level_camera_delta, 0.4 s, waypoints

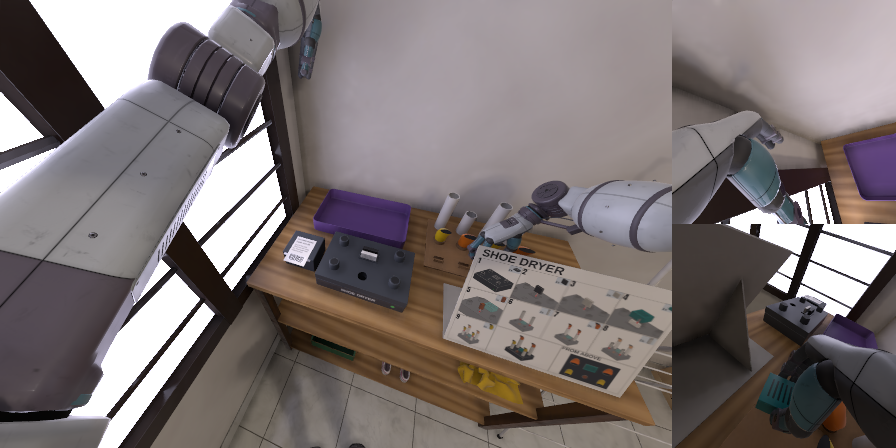R 518 630 440, 1 98 -21, -100 2 5, 45, tips 21 24 153, 33 90 155, 9 90 154. L -90 163 788, -21 94 -28, 9 -26 -96, 119, tips 21 14 152, 30 -130 154, 6 -130 154. Base. Camera 712, 0 72 69, 100 0 0

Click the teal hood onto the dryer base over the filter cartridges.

R422469512501551501485t504543487i498478495m499479493 L501500500500500500500t500500500 B500500500
